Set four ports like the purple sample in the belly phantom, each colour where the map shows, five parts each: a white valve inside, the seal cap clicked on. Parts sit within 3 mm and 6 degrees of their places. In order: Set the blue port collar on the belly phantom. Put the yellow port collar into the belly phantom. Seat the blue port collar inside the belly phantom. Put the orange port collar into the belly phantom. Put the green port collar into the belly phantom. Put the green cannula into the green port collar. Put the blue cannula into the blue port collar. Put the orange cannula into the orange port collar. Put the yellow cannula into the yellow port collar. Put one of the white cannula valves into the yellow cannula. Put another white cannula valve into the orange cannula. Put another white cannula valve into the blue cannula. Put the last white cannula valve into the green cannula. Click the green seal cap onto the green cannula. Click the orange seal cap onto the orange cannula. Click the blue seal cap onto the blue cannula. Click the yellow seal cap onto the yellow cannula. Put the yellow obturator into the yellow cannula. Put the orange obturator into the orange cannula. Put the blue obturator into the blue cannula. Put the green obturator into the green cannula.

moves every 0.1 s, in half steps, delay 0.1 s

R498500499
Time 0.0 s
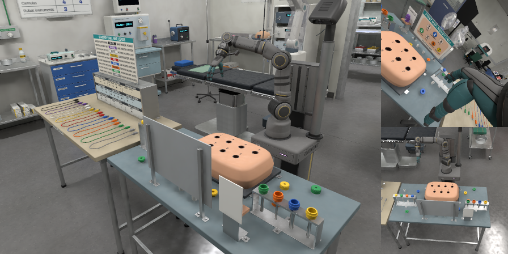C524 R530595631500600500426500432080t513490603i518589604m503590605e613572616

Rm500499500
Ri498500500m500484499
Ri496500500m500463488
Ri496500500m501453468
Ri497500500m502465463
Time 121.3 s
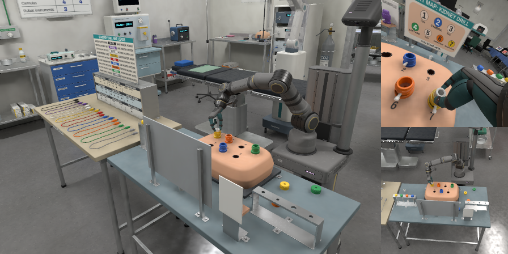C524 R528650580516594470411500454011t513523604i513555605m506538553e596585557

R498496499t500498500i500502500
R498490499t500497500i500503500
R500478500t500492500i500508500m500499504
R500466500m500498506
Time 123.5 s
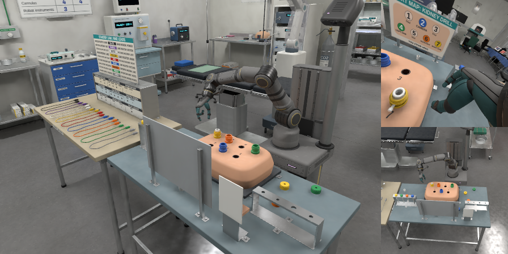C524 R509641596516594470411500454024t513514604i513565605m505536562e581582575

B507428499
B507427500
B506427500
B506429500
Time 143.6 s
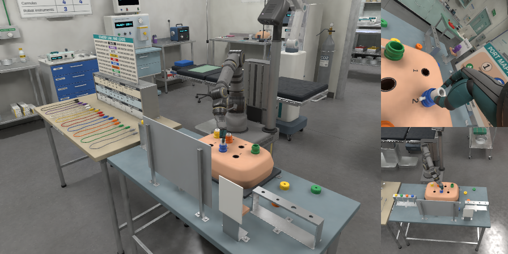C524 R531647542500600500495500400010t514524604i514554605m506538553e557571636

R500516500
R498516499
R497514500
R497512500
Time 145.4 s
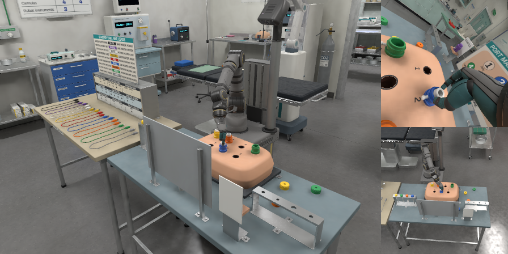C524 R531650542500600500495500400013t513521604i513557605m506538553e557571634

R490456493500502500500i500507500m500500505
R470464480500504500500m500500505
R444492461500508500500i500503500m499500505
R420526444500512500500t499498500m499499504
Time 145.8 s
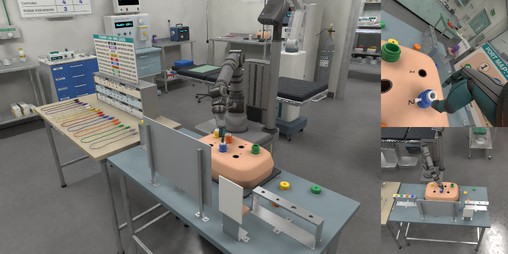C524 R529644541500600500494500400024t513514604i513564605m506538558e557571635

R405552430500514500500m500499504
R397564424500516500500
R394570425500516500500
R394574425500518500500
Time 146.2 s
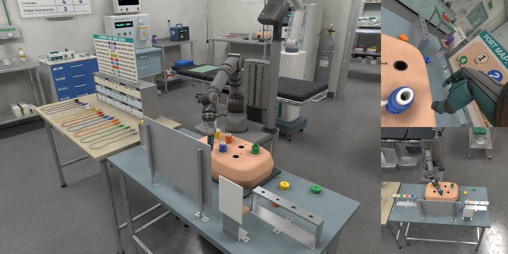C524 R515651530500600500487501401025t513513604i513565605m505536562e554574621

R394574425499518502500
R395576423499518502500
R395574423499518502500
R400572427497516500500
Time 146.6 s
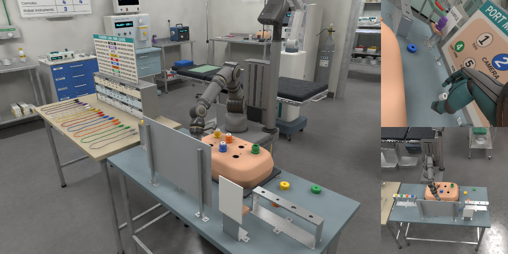C524 R499662519500600501478501402025t513513604i513565605m506536562e546582604

R405568433497514500500
R423562446497512500500
R444554461
R465544477
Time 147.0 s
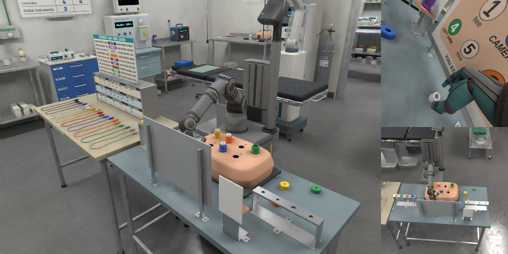C524 R485673509501600501471501404025t513513604i513565605m506536562e537595591

R484534488
R494524495
R498516499
R499510502
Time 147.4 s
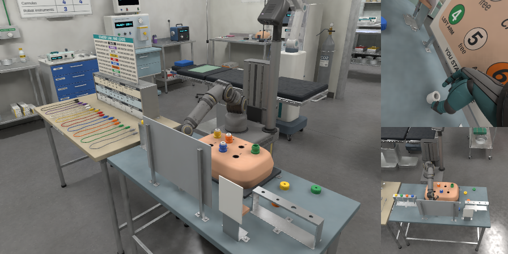C524 R482678507500600500470500405025t513513604i513565605m506536562e534601588

hold
hold
hold
hold
hold
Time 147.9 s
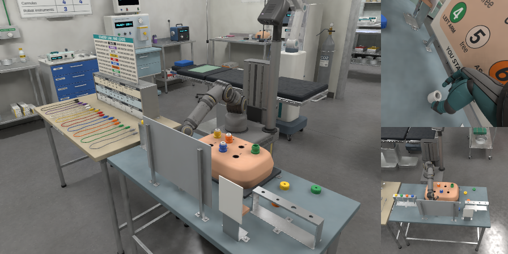C524 R482679507500600500470500405025t513513604i513565605m506536562e534601588

R497510500t500505500i500495500
R496520502
R496526502t500505500i500495500
R496522502t500504500i500495500
R499514502t500504500i500495500
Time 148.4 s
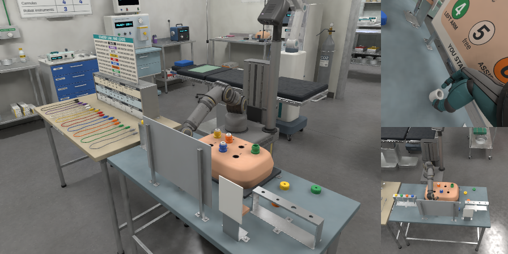C524 R482682507500600500470500405018t513518604i513560605m506536562e533602588

Rt500504500i500495500
Rt500504500i500495500
Rt500504500i500495500
Rt500499500i500499500
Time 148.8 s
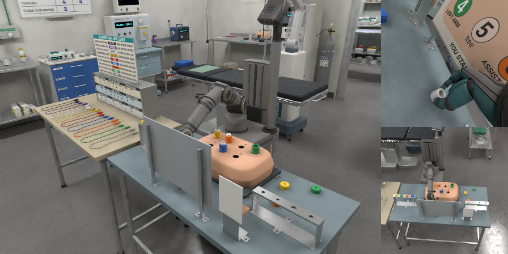C524 R482684507500600500470500405011t513522605i513555606m506536562e532603587

Rt500504499i500496498m500500499
R499494502t501508498i501492497m500500497
R499486502t501510497i501491497
R508470503t501510498m500500497
R520456507500498500500m500500497
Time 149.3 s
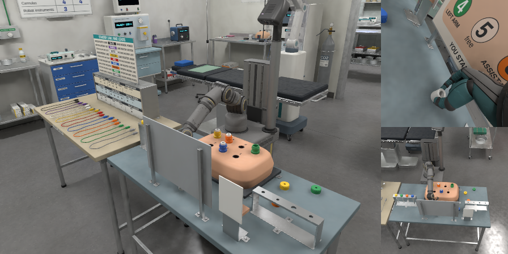C524 R482683507500600500470500405010t513522604i513553605m506537560e532602588

R547438517500494500500i501491498
R577426527500490500500m500500497e554428537
R600416536500486500500t500510497
R614414541500482500500m500500497
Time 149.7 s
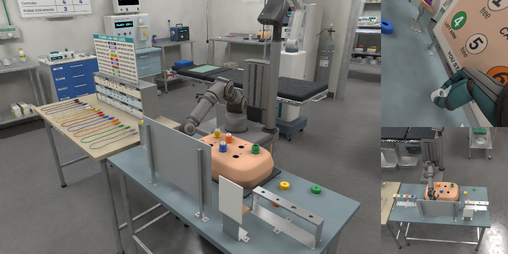C524 R487675509500600500472500404010t513523604i513553605m506537557e537596591

R618414542501480498500i502490497
R621416542501478498500
R622416543501478498500t501509498m500501498
R621416544501478498500
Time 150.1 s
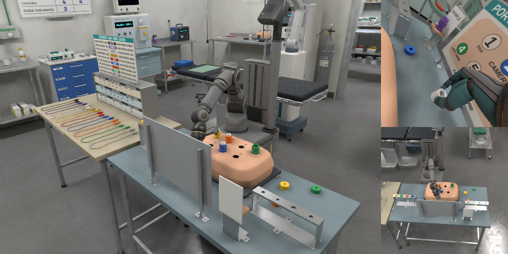C524 R505662515500600499481499402009t512523604i513553605m506537554e547583601

R621416544501478498500
R620416543501478498500
R622416543501478498500
R622414543503478500500
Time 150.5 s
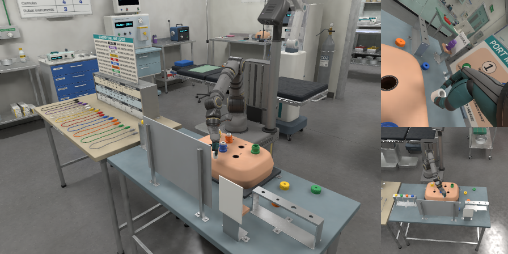C524 R523650521500600499493499400010t512523604i513553605m506538553e554576614

R622414543503478500500
R621416542503478500500
R622418543500478500500
R624426544500478500500
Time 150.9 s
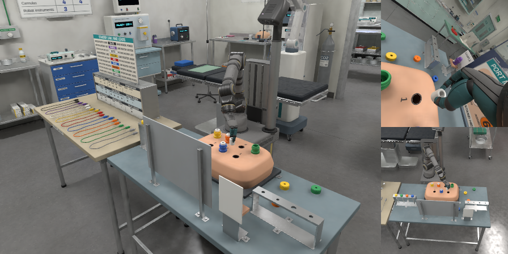C524 R542637527500600500504500400010t512523604i513553605m506538552e557572627

R621450544500480500500
R614480541501482498500
R583528529501484498500
R549568518501486498500
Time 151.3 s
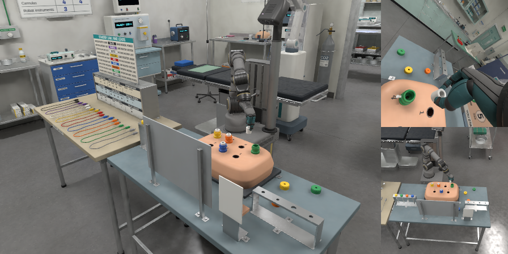C524 R561628533499600500515500401010t512523604i513553605m506538552e558571636

R521582508
R506576505
R500556503
R497540500500498500500
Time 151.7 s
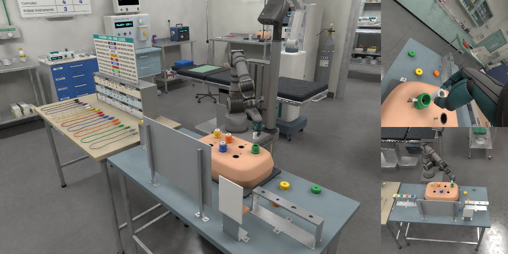C524 R568638535500600500521500402010t512523604i513553605m506538552e559571636

R497524500
R497516500
hold
hold
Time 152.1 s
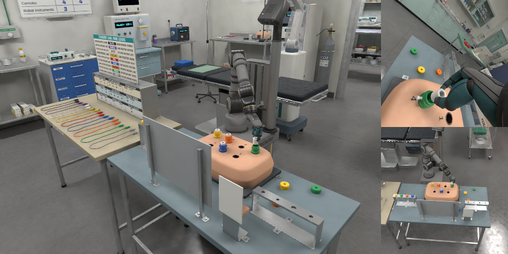C524 R568643535500600500522500402010t512523604i513553605m506538552e559571634

Rt503510498i501491497
R498500499
hold
hold
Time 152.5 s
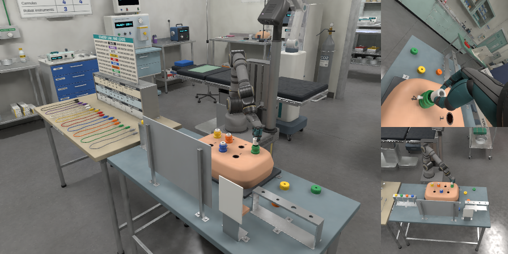C524 R568644535500600500522500402010t514523604i513553605m506538552e559571634

hold
Rt500510497
hold
hold
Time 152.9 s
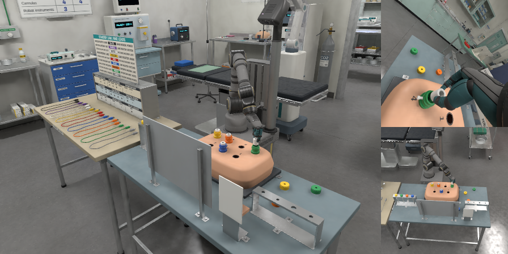C524 R568644535500600500522500402010t514523604i513553605m506538552e559571634

R499502502
R498506503
R498510503
R499514502
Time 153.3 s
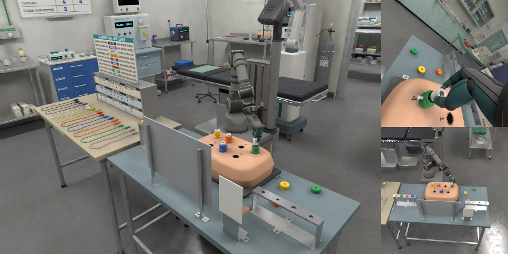C524 R568644535500600500522500402010t514523604i513553605m506538552e559571634

R499514502
R497514500
R497514500t499509497
R497514500
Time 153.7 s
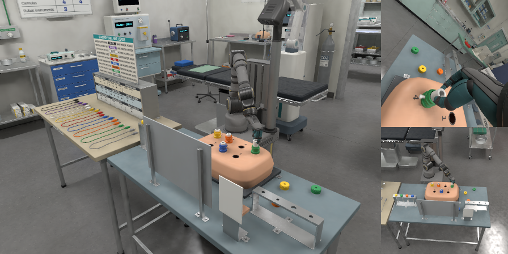C524 R568647535500600500522500402010t514523604i513553605m506538552e559571633

R497516500
R497516500
R497516500
R498514499
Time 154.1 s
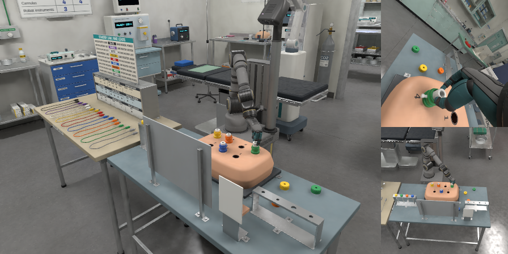C524 R568649535500600500522500402010t512523604i513553605m506538552e559571632

R500512500
hold
R497500500
hold
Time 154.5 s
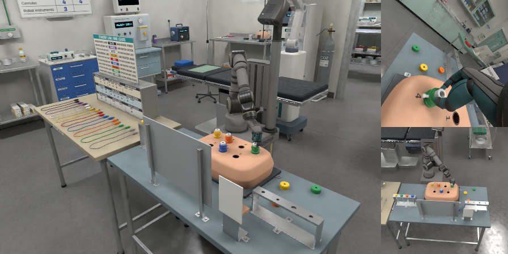C524 R568650535500600500522500402010t512523604i513553605m506538552e559571631

hold
hold
Rt502510498
hold
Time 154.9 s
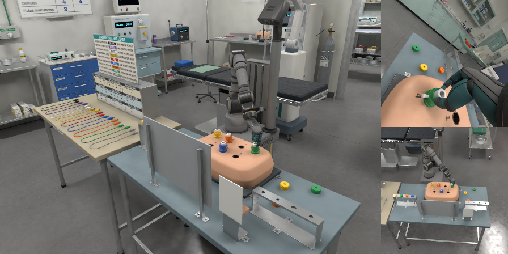C524 R568650535500600500522500402010t512523604i513553605m506538552e559572632

R499500502
R499498502t500505499i500496499
Rt499500500i500501500
Rt499499500
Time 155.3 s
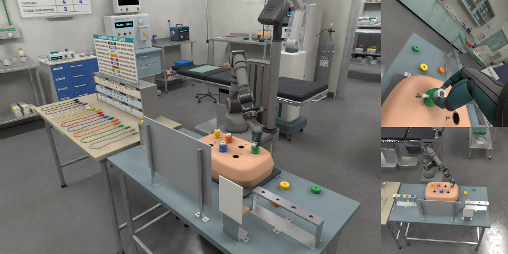C524 R568650535500600500522500402010t513523604i513553605m506538552e559572632

Rt500498500i501501500
R498490499t500498500i500502500
R497480500t500497500i500503500
R505468496t500491500i499510500m500499504
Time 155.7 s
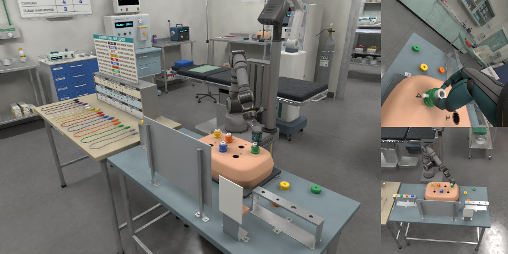C524 R568650535500600500522500402013t512520604i513555605m506538552e559572632

R518460489500498500500t501486500i500515500m500498506
R546474472500496500500i500514500m500498506
R575502451500490500500m499500505
R600532435500488500500t500497500m499501504
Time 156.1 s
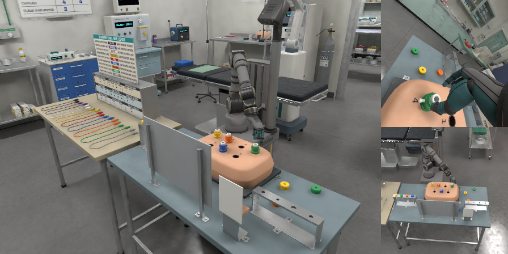C524 R570645534500600500522500403031t513509604i513569605m506536558e559571632

R615552428500484500500
R620562424498484499500
R622566426498484499500
R622568426498484499500
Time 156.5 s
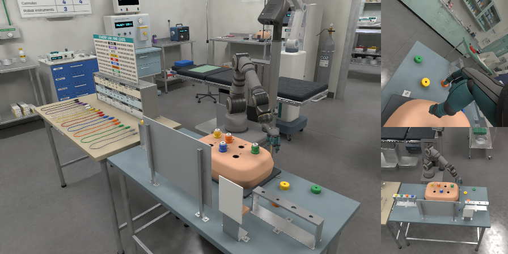C524 R586651523499600501529501404036t513506604i513573605m505537562e563574618

R622570426498484499500m500500501
R620570424498484499500
R620572424498484499500
R618572428498484499500
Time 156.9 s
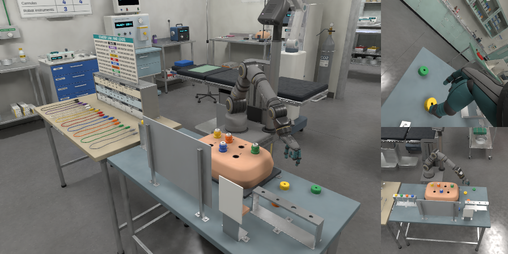C524 R604662511499600501537501407036t513505604i513573605m505537562e570582602

R612570431498484499500
R591566443497488498500
R564562460
R535552476497496498500
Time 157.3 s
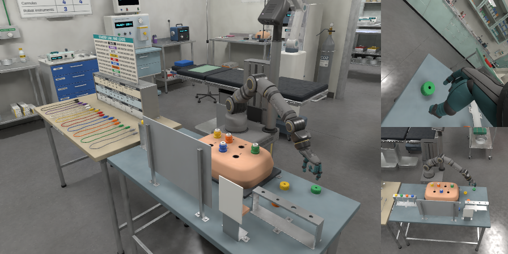C524 R622672500499600501545501411036t513506604i513573605m505537563e579596589

R517542490
R505530496
R500520500
hold
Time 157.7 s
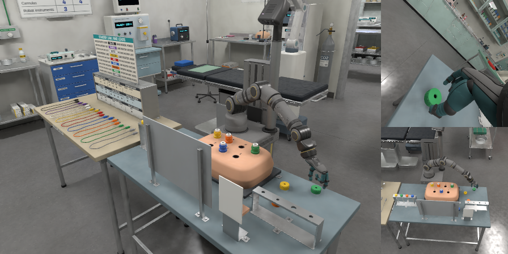C524 R626680497500600500546500411036t513506604i513573605m505537563e581602585

R497506500
hold
hold
hold
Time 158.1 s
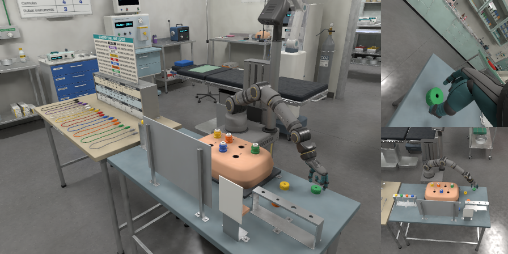C524 R626681497500600500546500411036t513506604i513573605m505537563e581603585

R497502500t500501500i500498500
R497512500t500506500i500494500
R494524501
R496528502t500505500i500494500
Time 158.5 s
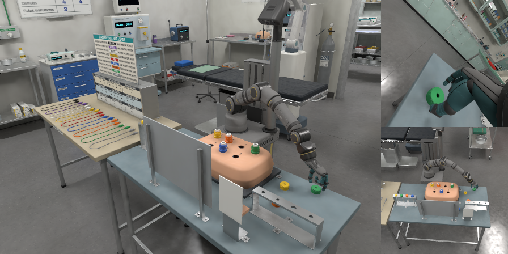C524 R626682497500600500546500411032t513508604i513569605m505537563e581603585

R496526502t500505500i500495500
R499518502i500495500
Rt500504500i500495500
Rt500504500i500496500
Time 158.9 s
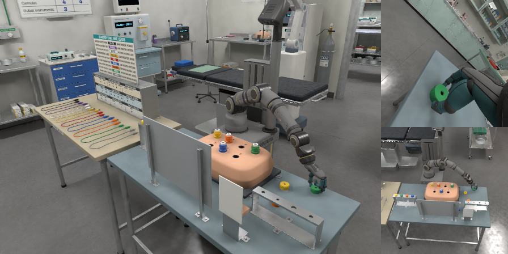C524 R626686497500600500546500411024t513514604i513563605m505537563e582605584

Rt500501500i500499500
Rt500506499i500494499m500500499
R497498500t501512498i501488498m500500497
R497494500t501516497i502484497
R496486502m500500497
R488474506t501517497i501484496m500500497
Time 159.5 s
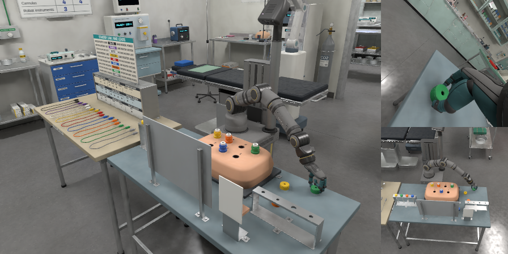C524 R626686497500600500546500411021t513515604i513561605m505537560e582605583

R475460514500502500500i501484496
R450444531500504500500m501500497
R427432546500508500500
R407422559500512500500
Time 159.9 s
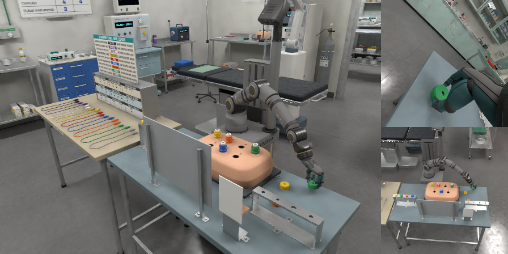C524 R622681500500600500545500411020t513516604i512561605m505537556e580601586

R398418564503514500500m500500498
R391418567503514500500e452416586
R390418568503514500500e454424590
R390418568502516501500m500501498e455432596
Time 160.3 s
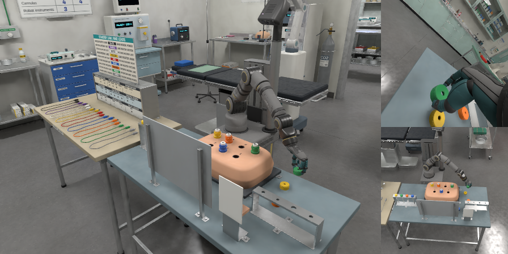C524 R607669509500600500539500408020t513516604i512561605m506537554e572587596

R390416568502516501500e453440597
R390416568502516501500
R390416568502516501500
R390418568502516501500
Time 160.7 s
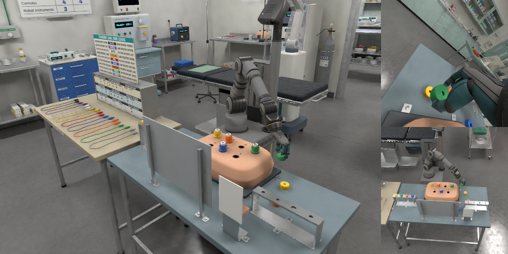C524 R591656520500600500531499405021t513516604i512561605m506538553e565577611

R390420568502514501500
R394426566500512500500
R403436561501510498500
R427464546503508500500
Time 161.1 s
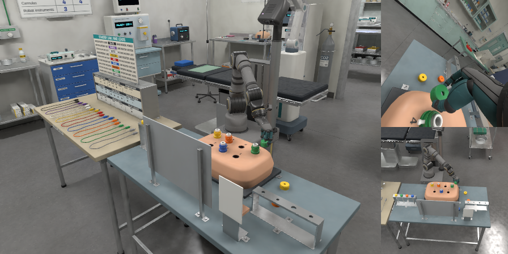C524 R575644530500600499524499403021t513516604i512561605m506538553e560572627

R452492529
R475514514
R489520505
R494518501
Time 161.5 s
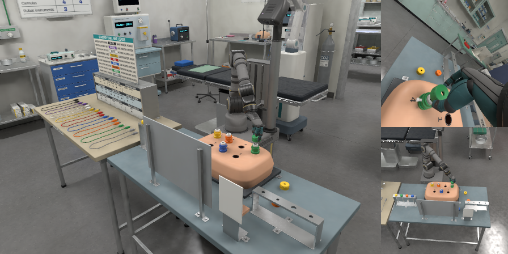C524 R568642535500600500522500402021t513516604i512561605m506538553e559571634

R497512500
R497508500
hold
hold
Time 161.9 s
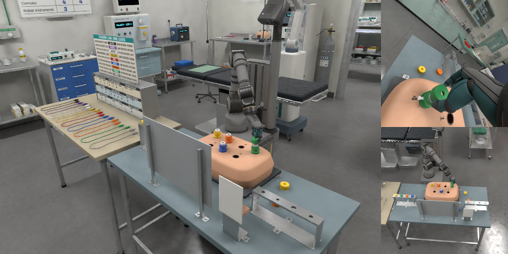C524 R568645535500600501522501402021t513516604i512561605m506538553e559571634

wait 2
R497502500
R499506502
R498512503
R498514503
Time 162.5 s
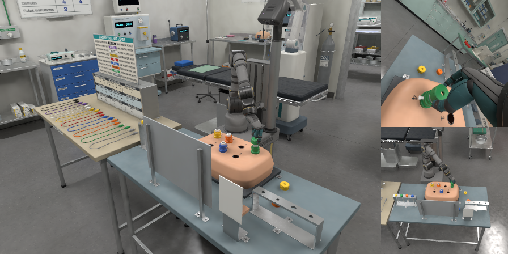C524 R568645535500600501522501402021t513516604i512561605m506538553e559571633

R499514502
R497514500
R498514499
R497516500
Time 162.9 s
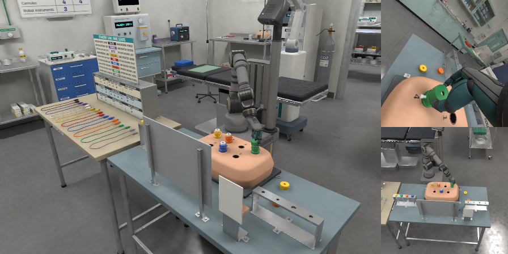C524 R568648535500600501522501402021t513516604i512561605m506538553e559571633

R499516502
R499514502
R499514502
R497514500
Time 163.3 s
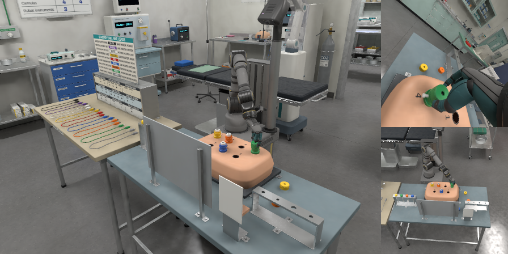C524 R568650535500600501522501402021t513516604i512561605m506538553e559571632

R497514500
R497518500500500500500
R498518499
hold
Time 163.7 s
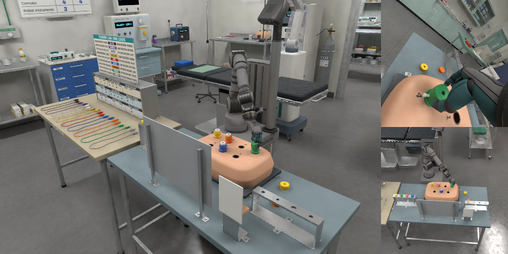C524 R568651535500600500522500402021t513516604i512561605m506538553e559571631

Rt500517496
R499514502
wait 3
Rt500509499i501492499
R497510500t501500500i500499500
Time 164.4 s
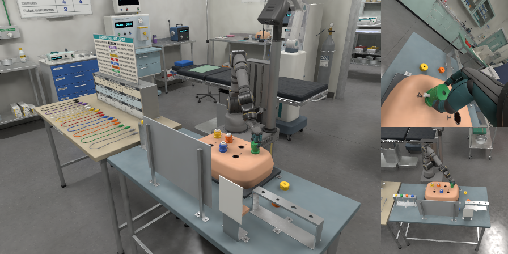C524 R568652535500600500521500402021t512515604i512560605m506538553e559571631

Rt500499500i500501500
R497504500t500498500i500501500
R499492502t500498500i500502500
R499478502t500498500i500502500
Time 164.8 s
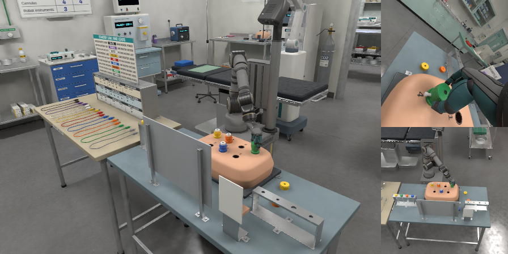C524 R568653535500600500522500402024t512513604i512563605m506538553e559572631

R499452502t500492500i500510500m500499504
R498432496t500493500m500500505
R505430474m500500506
R510446445m500500505
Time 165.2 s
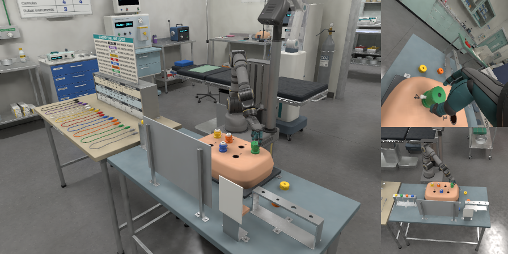C524 R568646535500600500522500402035t512507604i512572605m506537557e559571633

R517480413m500499504
R523512388m500499503
R525538375
R527554369
